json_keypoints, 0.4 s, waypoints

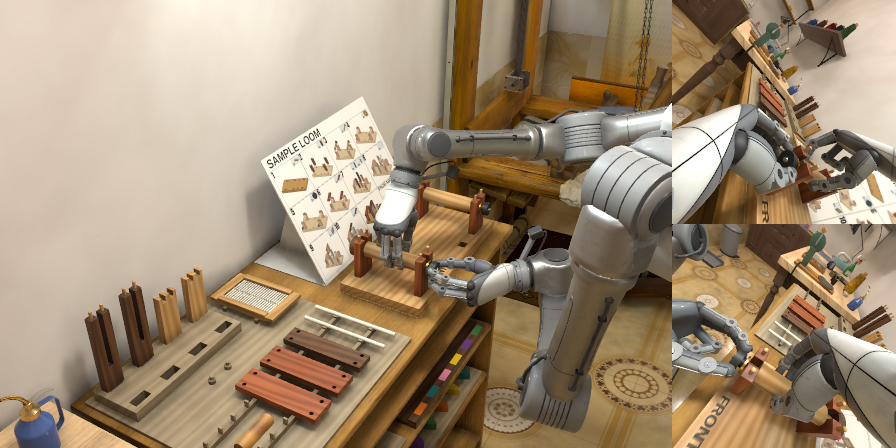R 553 237 847, 3 -9 -100, -39 92 -9, 26, tips 15 27 134, 26 69 135, 7 69 135, -11 46 60. L 481 202 841, 92 40 -1, 39 -91 14, 20, tips 16 -33 134, 26 -70 135, 7 -69 135, -11 -47 60. Base. Camera -424 1069 1678, 71 -49 -51, -58 -82 -2
{"right": {"points": [550.3, 247.8, 966.1, 562.4, 216.4, 848.6, 544.4, 258.6, 844.6], "thumb": [14.6, 26.7, 134.1], "index": [26.2, 68.9, 135.5], "middle": [7.0, 69.0, 135.0], "ring": [-10.9, 46.4, 59.9]}, "left": {"points": [370.6, 153.9, 841.4, 488.7, 183.2, 843.6, 472.7, 219.9, 837.9], "thumb": [15.6, -32.7, 133.8], "index": [25.8, -70.0, 135.5], "middle": [6.9, -68.8, 134.6], "ring": [-10.9, -46.8, 60.4]}, "base": [0.0, 0.0, 0.000]}

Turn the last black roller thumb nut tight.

{"right": {"points": [550.2, 247.7, 965.7, 559.6, 223.0, 847.6, 547.2, 251.7, 844.8], "thumb": [11.6, 47.7, 128.1], "index": [24.5, 58.1, 132.2], "middle": [5.9, 59.3, 131.1], "ring": [-10.9, 45.9, 60.2]}, "left": {"points": [369.9, 153.6, 841.2, 488.1, 182.7, 846.4, 471.9, 220.1, 835.2], "thumb": [15.6, -32.1, 134.4], "index": [25.8, -71.1, 135.4], "middle": [6.9, -69.8, 134.6], "ring": [-10.9, -46.9, 60.4]}, "base": [0.1, 0.0, 0.000]}
